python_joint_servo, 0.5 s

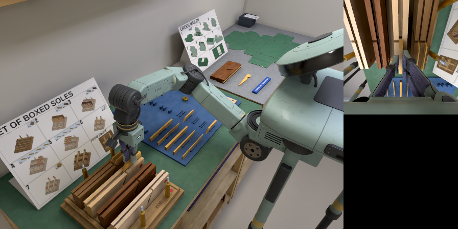R joints 1 117 -73 90 -62 105 6, 536 372 148, 0 0 -100, 100 1 0, 8. Torso joints 599. Base. Camera 92 779 831, 44 -63 -64, -80 -59 3
arm.servo_j([0.025, 2.035, -1.282, 1.578, -1.088, 1.825, 0.108])
arm.gripper.move(0.008)
torso.move(0.599)
base.move(0.000, 0.000, 0.000)

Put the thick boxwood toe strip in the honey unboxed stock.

arm.servo_j([0.030, 2.020, -1.292, 1.602, -1.098, 1.807, 0.116])
arm.gripper.move(0.000)
